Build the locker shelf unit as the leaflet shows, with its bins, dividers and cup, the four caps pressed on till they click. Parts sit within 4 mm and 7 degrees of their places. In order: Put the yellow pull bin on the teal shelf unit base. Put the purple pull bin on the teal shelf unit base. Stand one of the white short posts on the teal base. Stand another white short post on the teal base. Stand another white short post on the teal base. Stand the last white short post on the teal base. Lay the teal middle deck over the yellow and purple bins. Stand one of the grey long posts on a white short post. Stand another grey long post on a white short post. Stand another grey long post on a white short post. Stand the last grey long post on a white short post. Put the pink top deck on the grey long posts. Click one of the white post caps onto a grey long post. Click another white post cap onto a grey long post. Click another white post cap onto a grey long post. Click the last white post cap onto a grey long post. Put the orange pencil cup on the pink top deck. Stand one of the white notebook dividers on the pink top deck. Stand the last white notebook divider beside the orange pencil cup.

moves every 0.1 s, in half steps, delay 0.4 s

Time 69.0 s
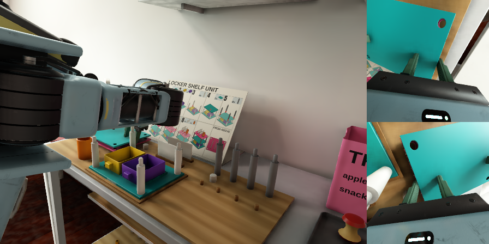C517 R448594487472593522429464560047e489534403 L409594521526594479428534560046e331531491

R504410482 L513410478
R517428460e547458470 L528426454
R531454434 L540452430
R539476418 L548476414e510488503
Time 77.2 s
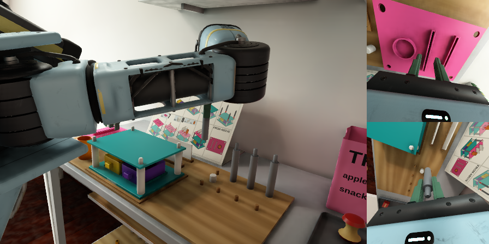C517 R517550436500600500514500599021e525507360 L428588505499600500423499564032e353523494

R376500498501528502500
R376500498501526502500
R376498498501526502500
R376498498500524503500
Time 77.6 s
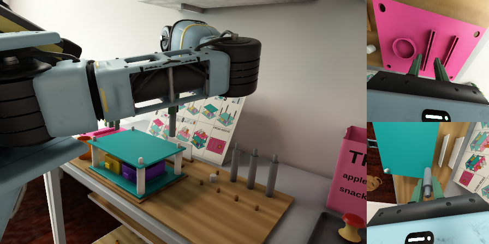C517 R490549436499600500533501595021e523505365 L428588505499600500423499564032e353523494

R378498497498522501500
R379498496500520500500e443476561
R385498497501516502500e441474555
R409500499501512502500e446482545
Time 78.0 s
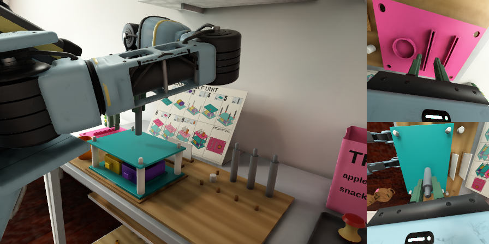C517 R463548435498600501550500586021e516502376 L428588505499600500423499564032e353523494

R436502498500508500500e462496533
R469498498e480500517
Re497498502
R500502500
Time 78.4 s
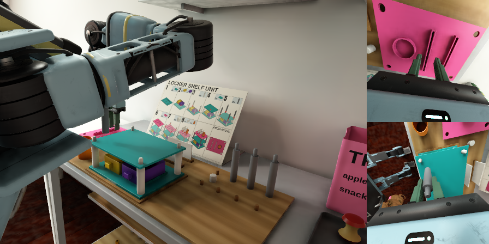C517 R438548434498600500561501579021e504497389 L428588505499600500423499564032e353523494

hold
hold
R498508504
R494518509
